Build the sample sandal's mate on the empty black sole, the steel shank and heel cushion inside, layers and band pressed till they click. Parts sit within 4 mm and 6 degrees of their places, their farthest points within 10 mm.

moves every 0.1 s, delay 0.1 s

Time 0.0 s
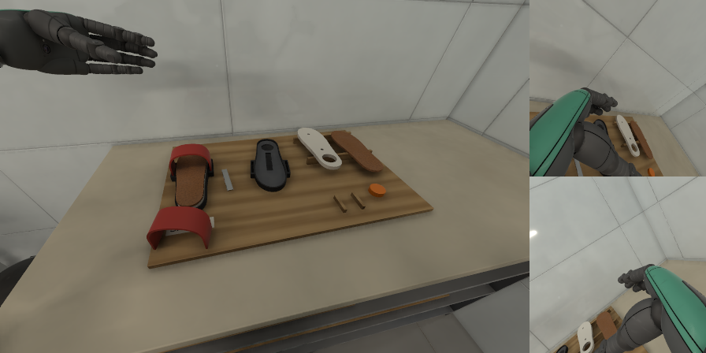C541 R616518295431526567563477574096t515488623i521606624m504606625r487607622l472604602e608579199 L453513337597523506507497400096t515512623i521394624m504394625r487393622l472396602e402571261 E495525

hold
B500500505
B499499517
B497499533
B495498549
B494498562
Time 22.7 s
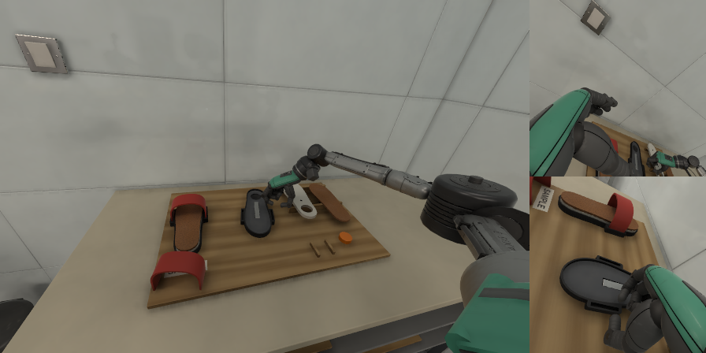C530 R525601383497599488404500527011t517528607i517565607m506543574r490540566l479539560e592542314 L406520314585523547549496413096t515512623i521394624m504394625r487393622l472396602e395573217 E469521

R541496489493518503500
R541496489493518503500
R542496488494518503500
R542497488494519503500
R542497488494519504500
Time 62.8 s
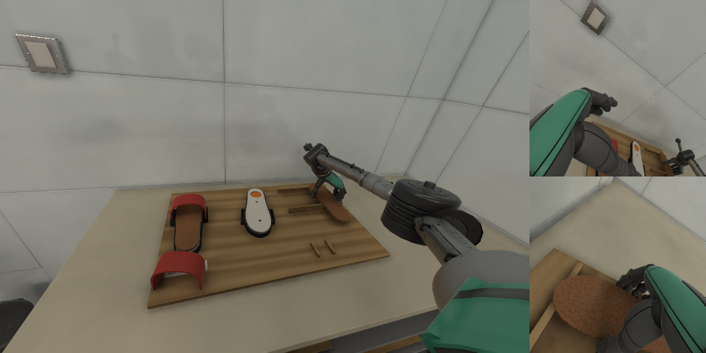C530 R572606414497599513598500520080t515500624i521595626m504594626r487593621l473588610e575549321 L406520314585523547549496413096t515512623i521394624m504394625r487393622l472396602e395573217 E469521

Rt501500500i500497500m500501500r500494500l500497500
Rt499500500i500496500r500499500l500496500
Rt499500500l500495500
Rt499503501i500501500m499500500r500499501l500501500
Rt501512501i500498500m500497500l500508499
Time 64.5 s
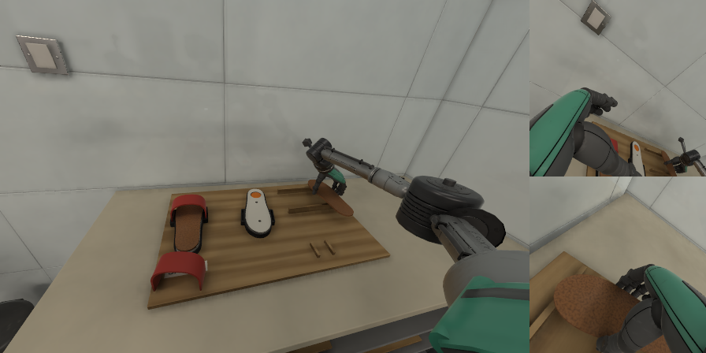C530 R569599413495599512592500538076t516502625i521592626m504593626r487591621l473590609e583546319 L406520314585523547549496413096t515512623i521394624m504394625r487393622l472396602e395574217 E469521

R484496492500479501500
R484498492500480501500
R484498492500480500500
R483498492500480500500
R484498492500479501500
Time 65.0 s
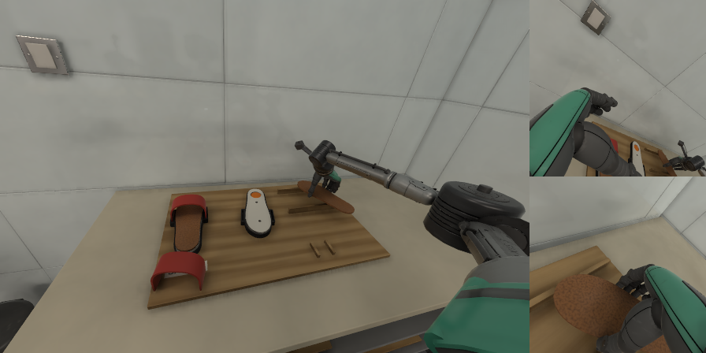C530 R561598409491599510573500568076t516502625i521592626m504593626r487591622l473590609e591545314 L406520314585523547549496413096t515512623i521394624m504394625r487393622l472396602e395574217 E469521

R484499492499479501500
R484499492499480500500
R483499493500480500500
R484499493500480500500
R484499492500479501500t498520499
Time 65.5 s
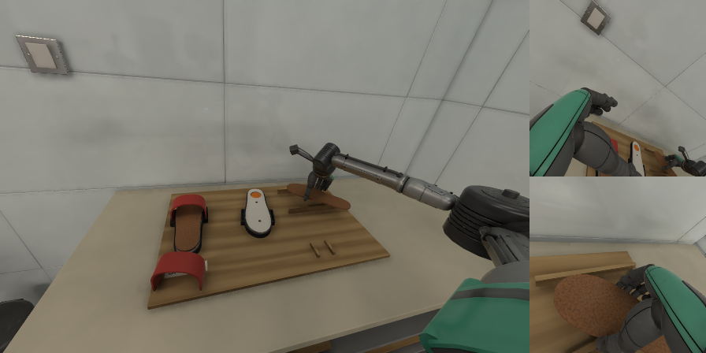C530 R552598406488599506544500590076t516502625i521592626m504593626r487591622l473590609e597544310 L406520314585523547549496413096t515512623i521394624m504394625r487393622l472396602e395574217 E469521

R485499492500479501500
R484499492500480501500
R484499493500480500500
R483499493500480500500
R484499493500480500500
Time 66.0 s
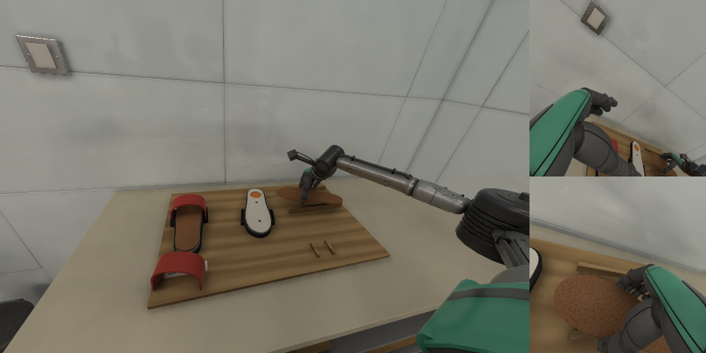C530 R544597402487599501509500600076t514502624i521592626m504593626r487591622l473590609e599544308 L406520314585523547549496413096t515512623i521394624m504394625r487393622l472396602e395574217 E469521

R484499492500480501500t501520500r500496500
R484499492500480501500
R484500493500479500500
R483499493500479500500e497498503
R483499493500480500500
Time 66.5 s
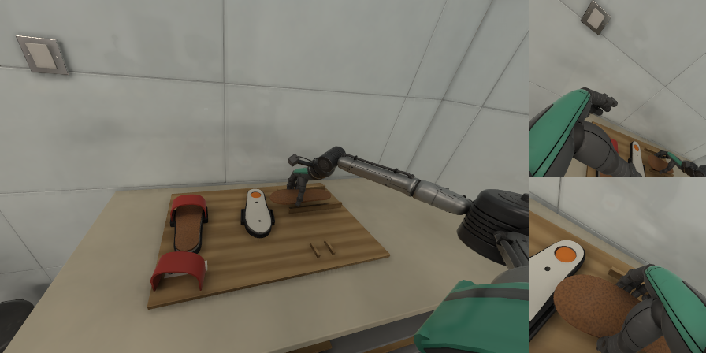C530 R536598398487599496474501596076t515502624i521592626m504593626r487591622l473590609e599544308 L406520314585523547549496413096t515512623i521394624m504394625r487393622l472396602e395574217 E469521

R483499493500480501500
R484500492500480500500
R484500493500480500500
R484500492500479500500
R483500493500479500500
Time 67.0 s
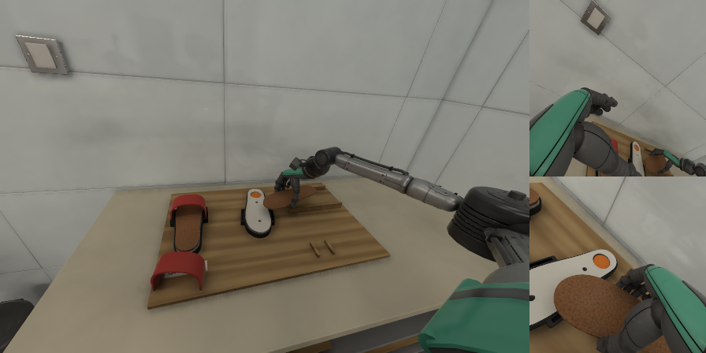C530 R527597394489599492442500581076t515502624i521592626m504593626r487591622l473590609e596545310 L406520314585523547549496413096t515512623i521394624m504394625r487393622l472396602e395574217 E469521

R484500493500480500500
R483500493500480500500
R484500492500480500500
R483500492500479500500
R483500492500479500500
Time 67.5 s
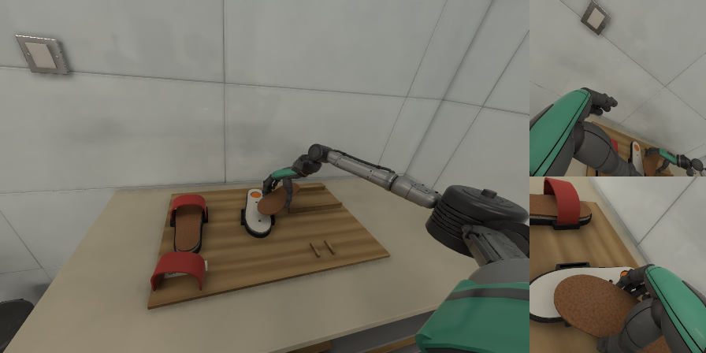C530 R519598390493599488417501555076t515502624i521592626m504593626r487591622l473590609e590547315 L406520314585523547549496413096t515512623i521394624m504394625r487393622l472396602e395574217 E469521

R483501492499480500500e482503510
R484501493499480500500e481501510
R483501493500480500500
R483502493500479500500
R484503492500480500500
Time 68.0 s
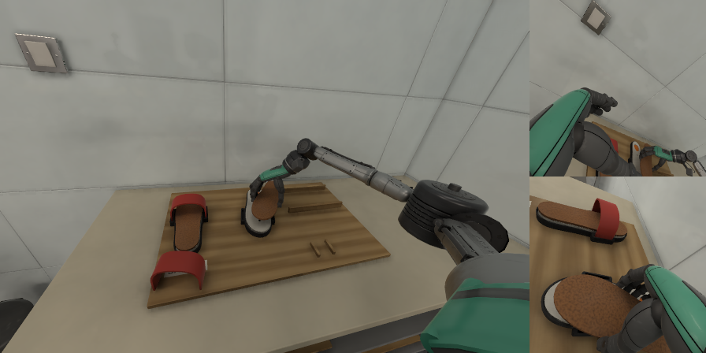C530 R511598386498599486403501522076t515502624i521592626m504593626r487591622l473590609e580548320 L406520314585523547549496413096t515512623i521394624m504394625r487393622l472396602e395573217 E469521

R486504493500481500500
R488506494500483500500
R492507497500487500500
R497506499500491500500
R500504500500495500500
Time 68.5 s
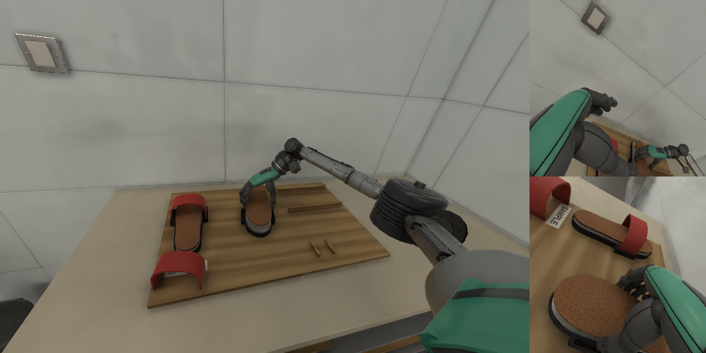C530 R506601384501599486400501496076t515502624i521592626m504593626r487591622l473590609e570550323 L406520314585523547549496413096t515512623i521394624m504394625r487393622l472396602e395573217 E469521

hold
hold
hold
R500500499501501500500
R500500499502501501500
R500501499502501501500
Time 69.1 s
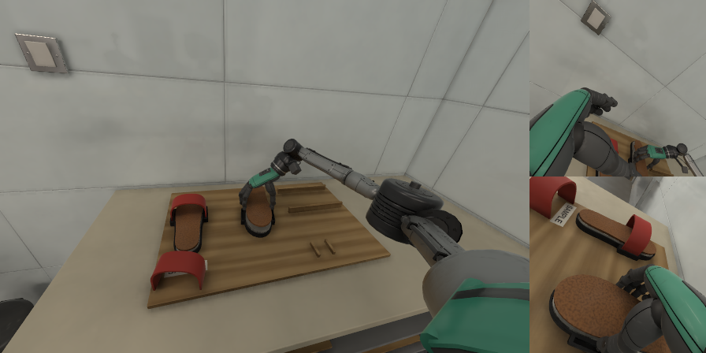C530 R506602384501599487400501495076t515502624i521592626m504593626r487591622l473590609e570551323 L406520314585523547549496413096t515512623i521394624m504394625r487393622l472396602e395573217 E469521

R500501499
R500503499501501500500
R500504499
R500505500
R500504500
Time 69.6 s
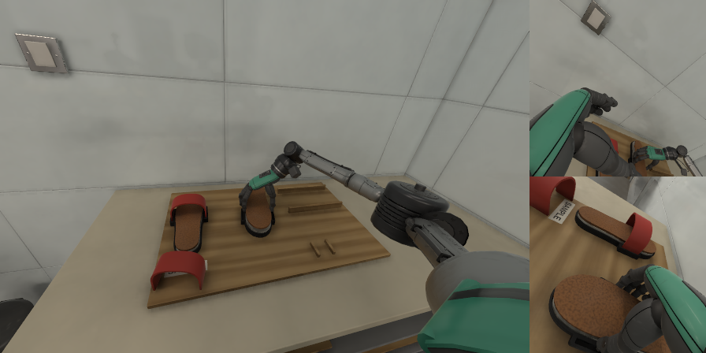C530 R506604384501599488400500496076t515502624i521592626m504593626r487591622l473590609e571551322 L406520314585523547549496413096t515512623i521394624m504394625r487393622l472396602e395573217 E469521

R500503500
R500503500
R500503500
hold
hold
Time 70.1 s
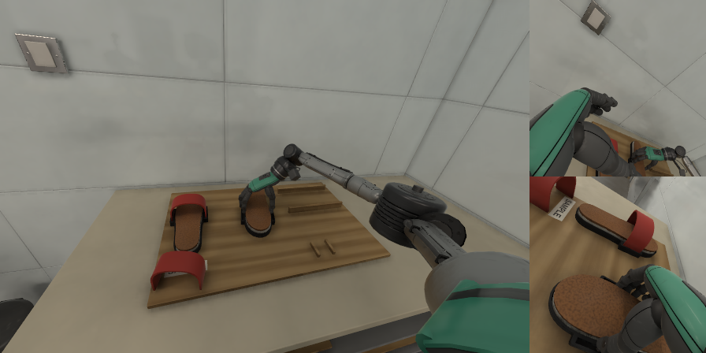C530 R506605384500599489400500496076t515502624i521592626m504593626r487591622l473590609e571552322 L406520314585523547549496413096t515512623i521394624m504394625r487393622l472396602e395573217 E469521

R501501500
hold
Rt500510501i500495501m500497500r500498500
R500500500t500499500i500499500m500499500r500499500
Ri500501500m500501500r500501500l500501500
R500499500t500499500i500502500m500502500r500502500
R501495500t500499500i500503500m500503500r500503500l500503499
R501489500t500498500i500503500m500504500r500503500l500503499
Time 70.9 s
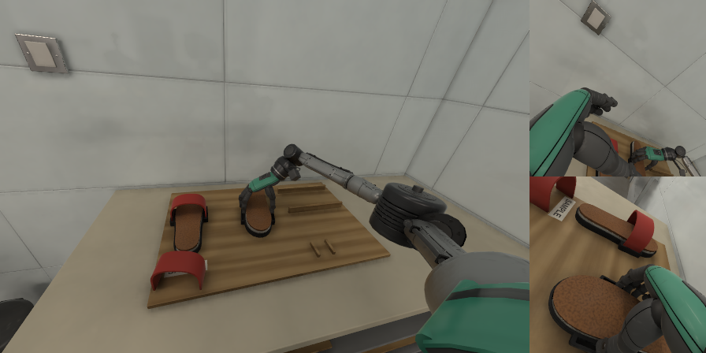C530 R506605384501599488400500496080t515499624i521595626m504594625r487593621l472591608e571552322 L406520314585523547549496413096t515512623i521394624m504394625r487393622l472396602e395573217 E469521

R506487500501499500500t500493500i500506500m500506500r500508500l500509496
R516491502501498501500l500509496
R526496503502497501500l500506497
R531500505503497501500l500502499e515495495
R527503504m500501500
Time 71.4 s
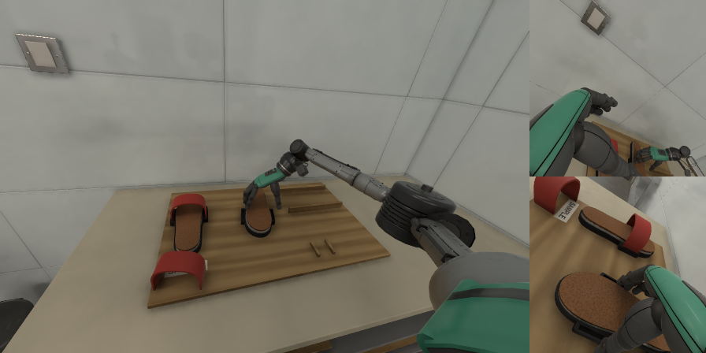C530 R513601385500600491400499493094t515492624i521601626m504601625r487601622l472601604e576550321 L406520314585523547549496413096t515512623i521394624m504394625r487393622l472396602e395573217 E469521

R517507502501499500500
R507512500501499500500
R502513500
R501518500
R501521500
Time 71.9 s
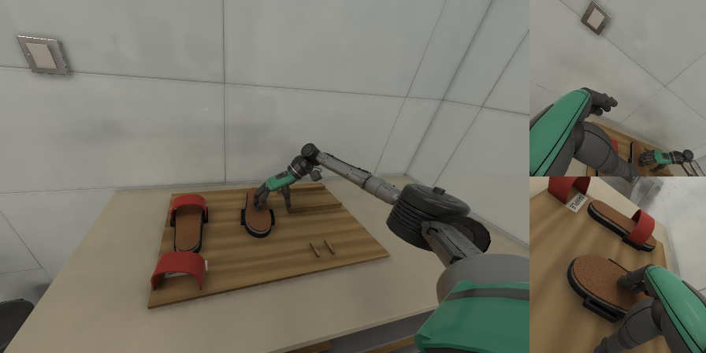C530 R519604387497600494400497491095t515492624i521601626m504602624r487601622l472601604e578551320 L406520314585523547549497413096t515512623i521394624m504394625r487393622l472396602e395574218 E469521

R500522500
hold
Rm499498504
Ri500500499
hold
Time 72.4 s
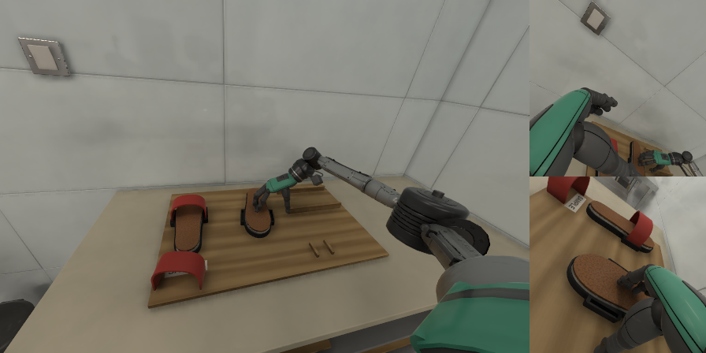C529 R518605387493600495401493491095t515492624i521601626m505602623r487601622l472601604e578552321 L406520314585523547549497413096t515512623i521394624m504394625r487393622l472396602e395574218 E469521

R501518500i500501499m498498505
R501511500i500502498
R501502500i500503498
R499492500i500504498m498498503
R497482498498500494500i500504499
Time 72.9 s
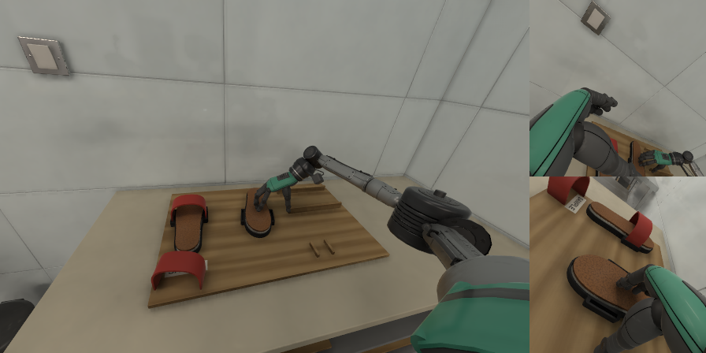C530 R519604386495600494401495491093t515492624i521598627m504602627r487601622l472601604e579551320 L406520314585523547549497413096t515512623i521394624m504394625r487393622l472396602e395574217 E469521

R490475489m499499500
R482475478499500498500m501501498
R474482467e514492495
R467487460498500499500m501501498e513493495
R464490457
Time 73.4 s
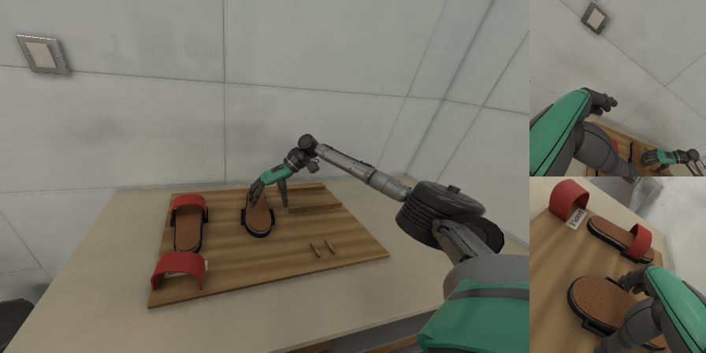C530 R511594377500600493400499491094t515492624i521602626m504601626r487601622l472601604e584547318 L406520314585523547549497413096t515512623i521394624m504394625r487393622l472396602e395573217 E469521

R463491456498500500500
R463492456
R463494455498500500500
R463494456
R463495456e492498504
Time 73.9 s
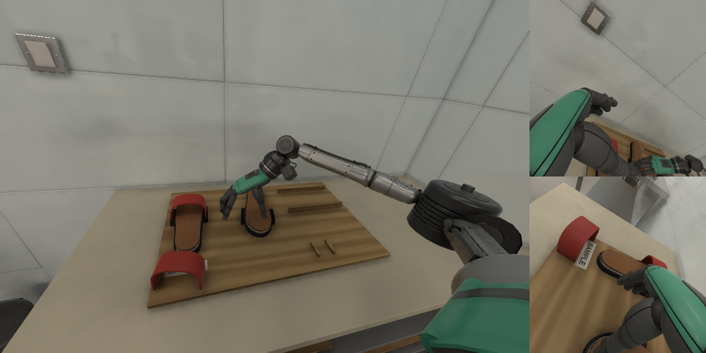C530 R492590354501599490400500491094t515492624i521602626m504601625r487601622l472601604e584547318 L406519314585523547549497413096t515512623i521394624m504394625r487393622l472396602e395573217 E469521

R462495456499501501500e490497505
R463496455498501500500
R463498455498500500500
R464500457
R468505463499500501500
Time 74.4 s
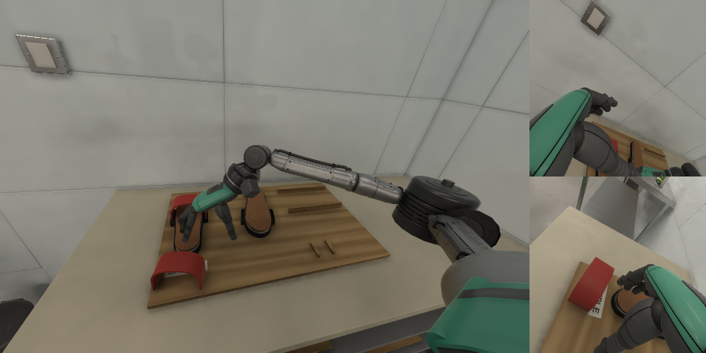C530 R473588332501599488400500492094t515492624i521602626m504601625r487601622l472601604e576547321 L406520314585523547549496413096t515512623i521394624m504394625r487393622l472396602e395573217 E469521

R475509470
R486514481499500500500
R494515491499500500500e495502501
R498510498
R500504500
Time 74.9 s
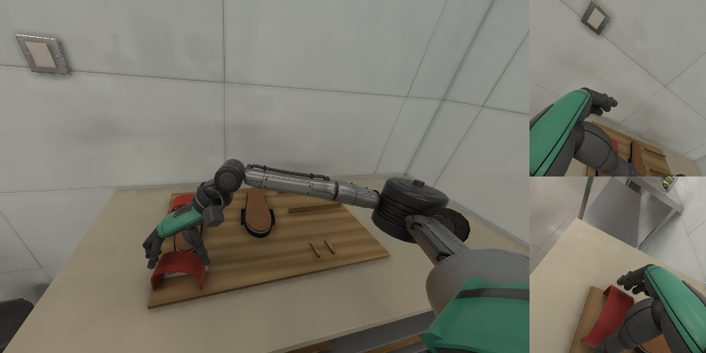C530 R464594321501599487400500492094t515492624i521602626m504601625r487601622l472601604e571549323 L406520314585523547549496413096t515512623i521394624m504394625r487393622l472396602e395573217 E469521

hold
hold
R500499500
Rt500499500i500501499
Rt500492497i500509496m500505498r500503499l500501500
Rt500483492i500519490m500515493r500511496l499505497
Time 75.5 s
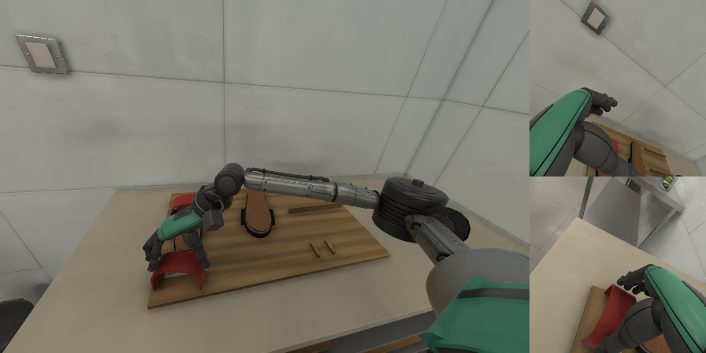C530 R464594321501599486400500492096t515489623i521601626m504603625r487602621l472601604e571549323 L406520314585523547549496413096t515512623i521394624m504394625r487393622l472396602e395573217 E469521

Rt500477486i500526483m500519489r501516492l499510493
Rt500480485i500521485m500519488r500523486l498518486
Ri501514488m500515490r500517488l498518484
Ri500505495r500512492
Ri500501498
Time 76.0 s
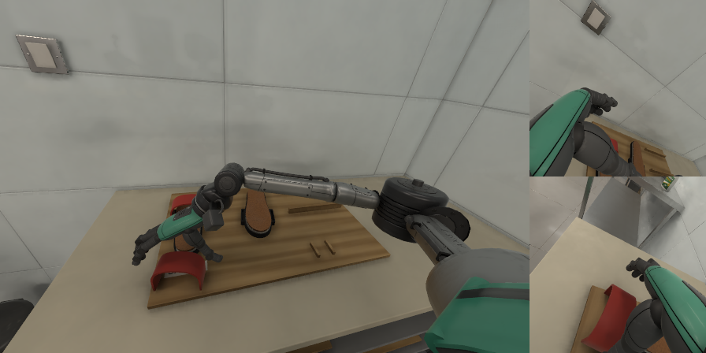C530 R464594321501599487400500492096t515464607i521630607m504629609r487629606l471619590e571549323 L406520314585523547549496413096t515512623i521394624m504394625r487393622l472396602e395573217 E469521

Rl499504495
R499502500t500505505i500492506m500494505r500493505l501494505
R496507500500501500500t500511510i500488510m500488510r500487510
R495512500t500511509i500489509m500488510r500487510l501495505
R495516499t500510507i500496504m500495504r500495504
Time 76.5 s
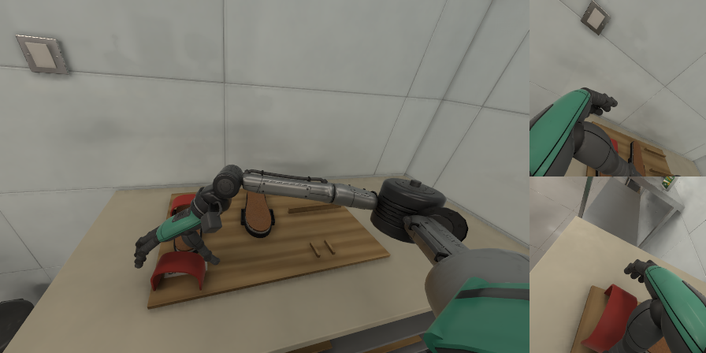C530 R463597321501599486400500493096t515473615i521619616m504620618r487620614l473612597e570550323 L406520314585523547549496413096t515512623i521394624m504394625r487393622l472396602e395573217 E469521

R497515499t500505503i500499500r500496502l499501499
R499512499t500500499i500496501m500498500r500498501
R500507499t500494495i500497502m500497502
Rt500499499
Rt500504503i500502499m500501500
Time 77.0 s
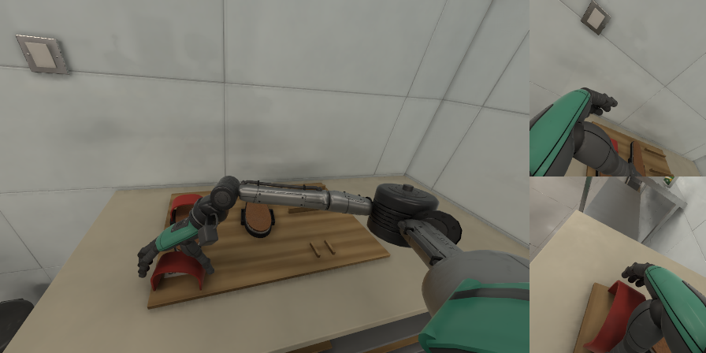C530 R462602321501599486400500493096t515474615i521615618m504616620r488616616l472613596e569553323 L406520314585523547549496413096t515512623i521394624m504394625r487393622l472396602e395573217 E469521

Rt500512505i500496501m500497500
Rt501500500i500499501m500499500
Rt500502501i500497502m500497502r500497502l500497502
Ri500498502m500497503r500495503l500495504
Ri500496503m500496503r500495503l500494504
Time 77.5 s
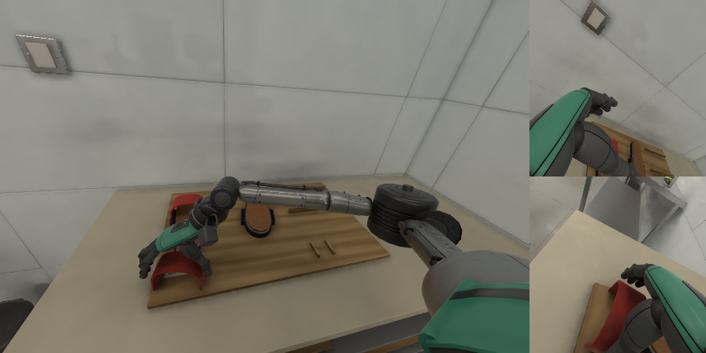C530 R462602321501599487400500493096t515481619i521613620m504613621r488613618l472610598e569553323 L406520314585523547549496413096t515512623i521394624m504394625r487393622l472396602e395573217 E469521

Rt500502501i500496503m500495503r500495503l500495504
Rt500504503i500493504m500495503r500495503l500496503
Ri500492503m500495502r500495502l500497502
Rt500505502i500494502m500494501r500495501l501496502
Rt500507502m500495500r500495500
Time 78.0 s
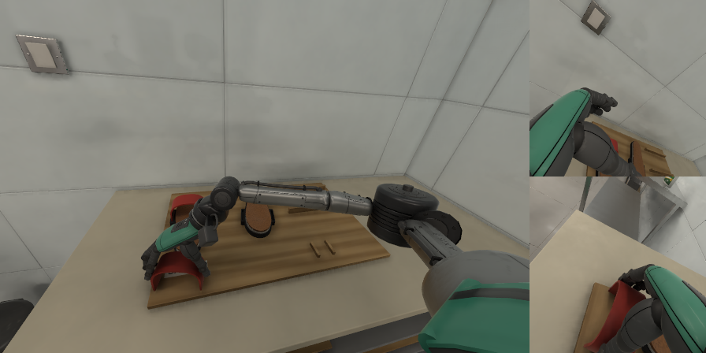C530 R462602321501599487400500493096t515486622i521604625m504605625r488605622l472603603e569553323 L406520314585523547549496413096t515512623i521394624m504394625r487393622l472396602e395573217 E469521

Ri500496501m500495500r500495500l500499500
Rt500502501m500499500r500494500l500500501
Rt500511503i500492502m500497501r500499500l500496502
Rt500521504i500490502m500496500r500498500
Rt500524504i500489502m500495500r500497501l500497502
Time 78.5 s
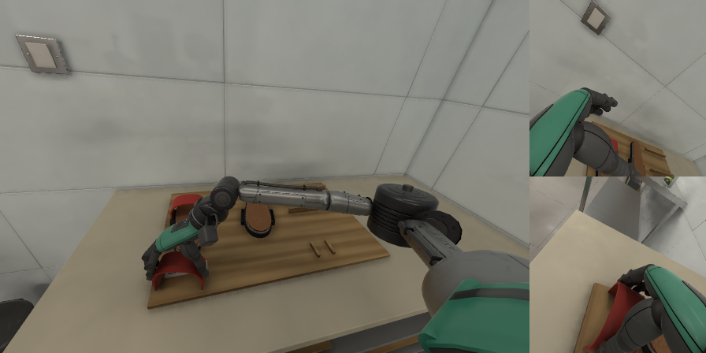C530 R462602321501599487400500493096t515488623i521601625m504602625r488602621l472599605e569552323 L406520314585523547549496413096t515512623i521394624m504394625r487393622l472396602e395573217 E469521

Rt500525504i500486502m500491500l500498501
Rt500525505i500484502r500496501l500496502
hold
Rr500497500
hold
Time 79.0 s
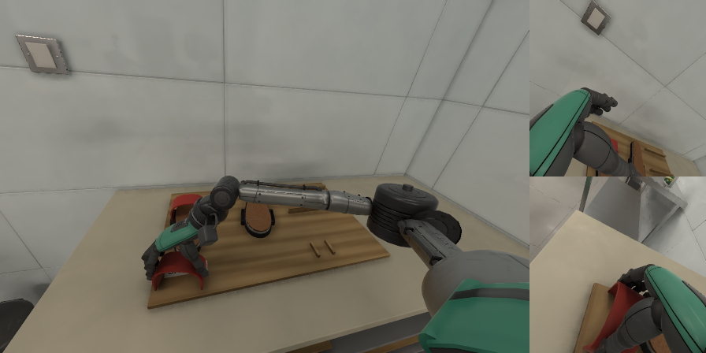C530 R462602321501599487400500493096t515488623i521600625m504601625r488601622l472594607e569552323 L406520314585523547549496413096t515512623i521394624m504394625r487393622l472396602e395573217 E469521

R500497500
R500489500
R502481503
R507477509
R515479520
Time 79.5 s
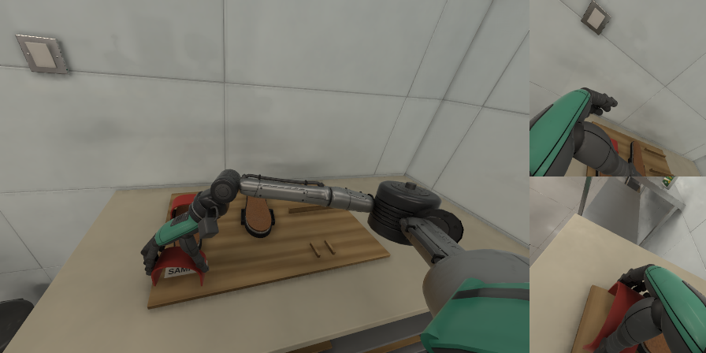C530 R463596322501599487400500493096t515488623i521600625m504601625r488601621l472594607e570550323 L406520314585523547549496413096t515512623i521394624m504394625r487393622l472396602e395573217 E469521

R523484533
R530490542500500499500t499525505i500486502r500496501
R533494546e515493496
R534497547
R534498547
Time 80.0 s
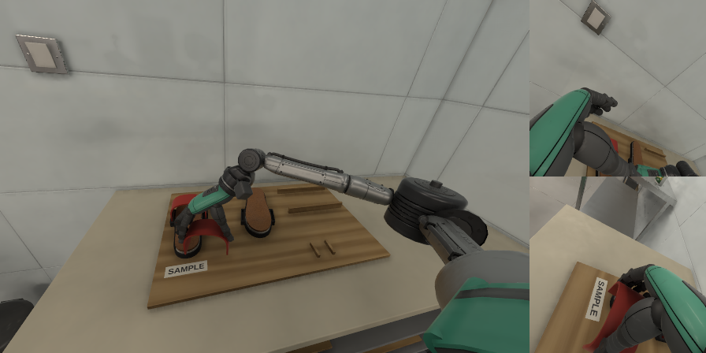C530 R477591342501599487400500493096t515488623i521601625m504602625r488601621l472594607e578547321 L406520314585523547549496413096t515512623i521394624m504394625r487393622l472396602e395573217 E469521

R535499547
R535499548500499499500
R534501548
R533502547
R532503544e490497505
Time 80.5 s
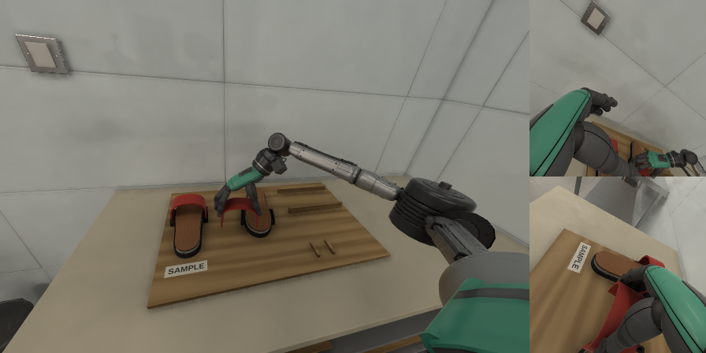C530 R495591366502599486400501492096t515488623i521601625m504601625r487601621l472594607e578548320 L406520314585523547549496413096t515512623i521394624m504394625r487393622l472396602e395573217 E469521

R529504540
R523507531t498525505i500485502r501496501
R514511519
R506510508
R501505502
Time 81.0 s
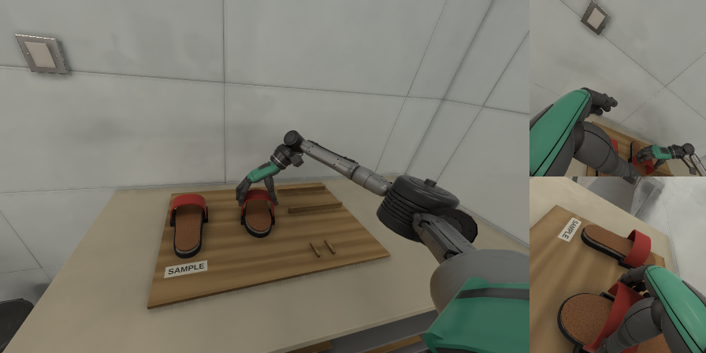C530 R505595379502599486400501492096t514488623i521600625m504601625r488601622l472594607e573548322 L406520314585523547549496413096t515512623i521394624m504394625r487393622l472396602e395573217 E469521

hold
hold
R501500499
R501501499501499499500
R501501499
R500501499t500525505r500497501
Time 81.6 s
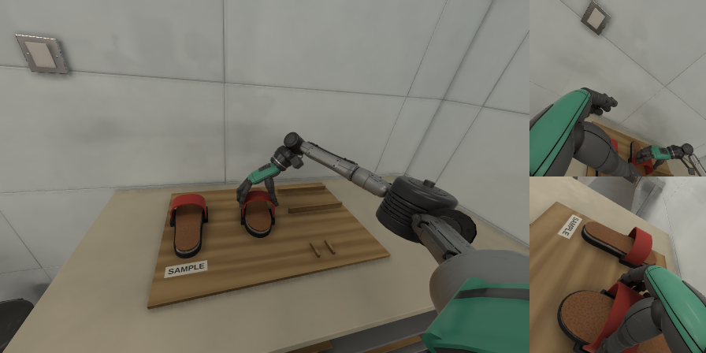C530 R505596379503599487400502491096t514488623i521600625m504601625r488601622l472594607e573549322 L406520314585523547549496413096t515512623i521394624m504394625r487393622l472396602e395573217 E469521

R500502499501500500500
R500504500
R501504500
R500504500
R500504500
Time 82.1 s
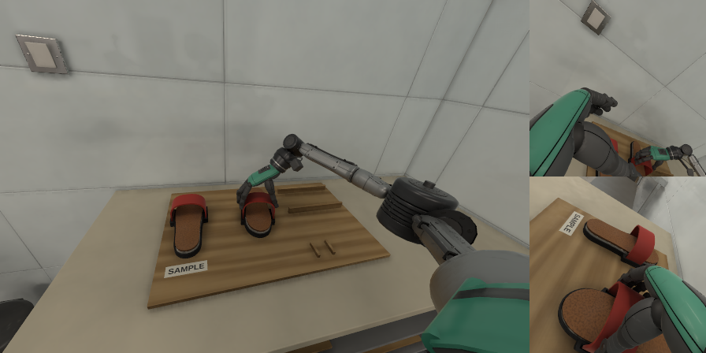C530 R505597379503599488400502491096t514488623i521601625m504601625r488602622l472594607e574549322 L406520314585523547549496413096t515512623i521394624m504394625r487393622l472396602e395573217 E469521

R500504500
R500504500
R500503499t501524505r500498500
R500503499
hold
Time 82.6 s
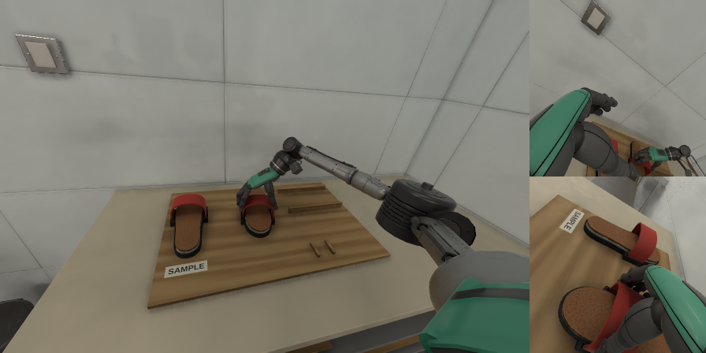C530 R505599379503599488400502491096t515488623i521600625m504601625r488602622l472594607e574550322 L406520314585523547549496413096t515512623i521394624m504394625r487393622l472396602e395573217 E469521

R500501500
hold
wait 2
Rt500512503i500493501m500496500
R500498500t501500500i500499500m500499500r500499500
Rt500499499i500501500m500501500r500501500l500501500
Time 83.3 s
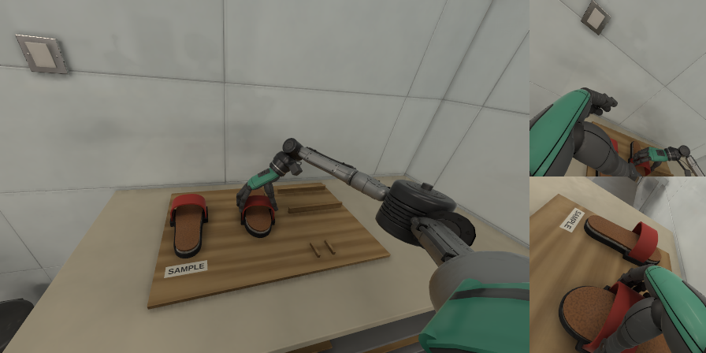C530 R505600379503599488400502491096t516487623i521601625m504602625r488602622l472594607e573550322 L406520314585523547549496413096t515512623i521394624m504394625r487393622l472396602e395573217 E469521

R500496500t500499499i500502500m500502500r500502500l500502499
R501491499500500498500t499499499i500502500m500503500r500503500l500502499
R501484499501500496500t500498500i500502500m500503500r500503500l500503499
R505477500502499493500t500494497i500508496m500508497r500508497l499515492
R511473501503498491500i500509496m500508497r500509496l500513493
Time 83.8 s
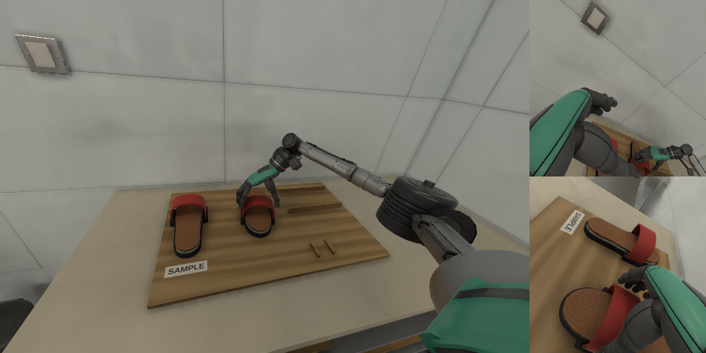C530 R506594379508599489401507490096t515483621i521606624m504607624r488607621l472600605e573548322 L406520314585523547549496413096t515512623i521394624m504394625r487393622l472396602e395573217 E469521

R522476502504498489500
R531484503503498489500t500499500i500502499l500504497e510485497
R532490503502499490500
R526494502502499493500t500501500
R516502501501499496500l499503498
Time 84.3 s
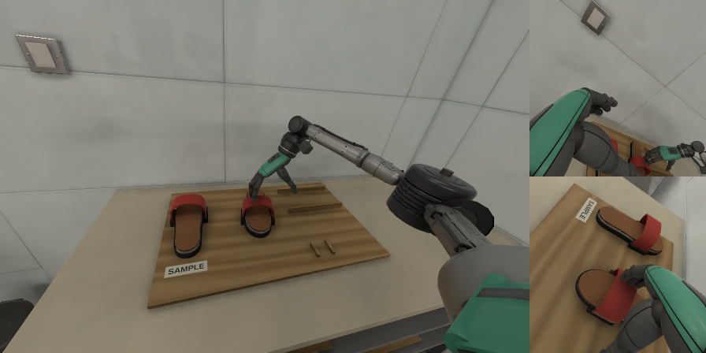C530 R519586381525597494404524489096t516481620i521612621m504613622r488614618l472608600e577542321 L406520314585523547549496413096t515512623i521394624m504394625r487393622l472396602e395573217 E469521

R507509500501499498500
R501513500500500499500l500502498
R501517500
R502521500
R503523501
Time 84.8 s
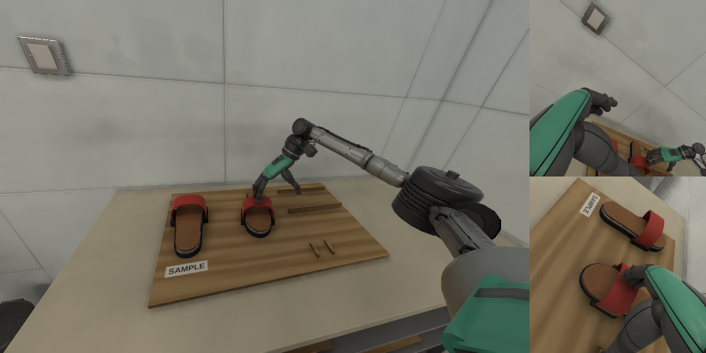C530 R520588382522597496403522489096t516482619i521612621m504611620r488614618l472610598e579543322 L406520314585523547549497413096t515512623i521394624m504394625r487393622l472396602e395574218 E469521

R503523501m500502502
Rm500504503
Rm499505503
Rm499506504
hold
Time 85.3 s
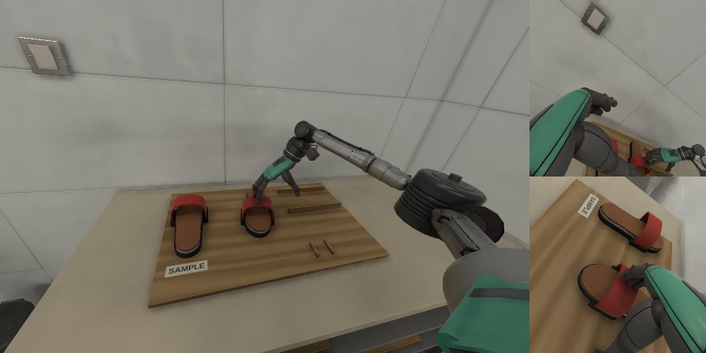C530 R520589382519598497402519489096t516482619i521612621m505610620r488614618l472610598e579544322 L406520314585523547549497413096t515512623i521394624m504394625r487393622l472396602e395574218 E469521

R503515500t500494497i500507495m498515498r500507495l500506495
R502508500t499488493i500513490m498522491r500512491l499510491
R501499501t497484488i500516487m498525487r500515488l498510491
R498488501496501493500t499489491i500511491m499525485l498509491
R496474500494504496500t501494494m500510490
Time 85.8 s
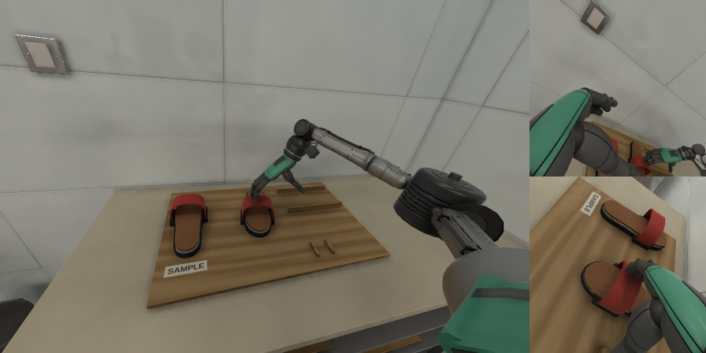C530 R522587381524597494403524489096t514466609i521628608m503635608r488629606l470622587e578542320 L406520314585524547549496413096t515512623i521394624m504394625r487393622l472396602e395573217 E469521

R494466496491508499500m501498499
R488467491488510502500m501493503
R479472487486512503500t500500499m501494503
R472478482485512504500e490495503
R467482479485513504500e493497502
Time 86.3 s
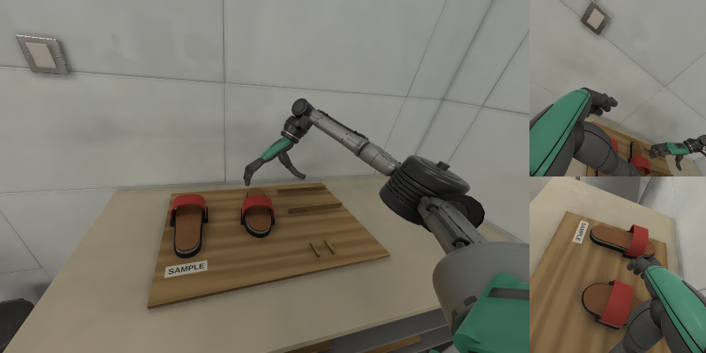C530 R513572375518594471402519501096t515464606i521630607m504631608r488630605l470624585e571539323 L406520314585523547549496413096t515512623i521394624m504394625r487393622l472396602e395573217 E469521

R467485477485513505500e497500501
R466488476485513506500
R467490476485513507500
R467490476486513508500
R467490476486513508500
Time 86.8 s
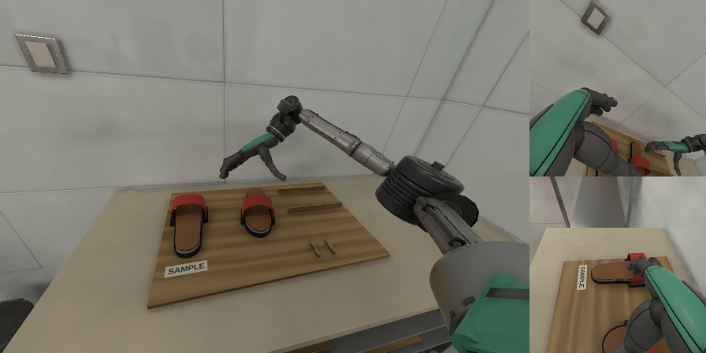C530 R496566363499584446403512519096t515464606i521630607m504631608r488630605l470624585e572541323 L406520314585523547549496413096t515512623i521394624m504394625r487393622l472396602e395573217 E469521

R467491475486513508500
R467491475486513509500e510507496
R467492475487513510500e511506496
R468492476488512510500
R470494476489512509500
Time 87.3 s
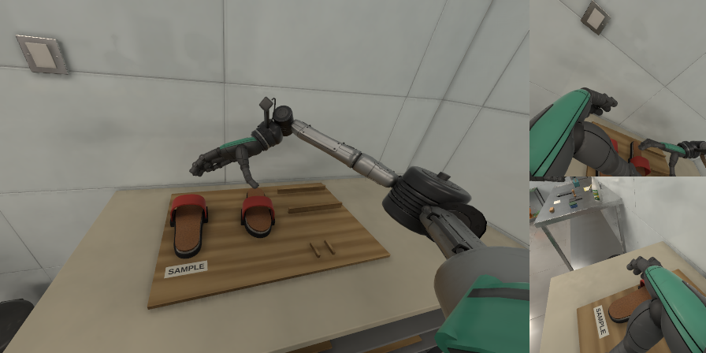C530 R478561350474568431408504538096t515464606i521630607m504631608r488630605l470624585e576545322 L406520314585523547549496413096t515512623i521394624m504394625r487393622l472396602e395573217 E469521

R474494480491510508500
R482496486493507506500
R489498492496504504500
hold
hold
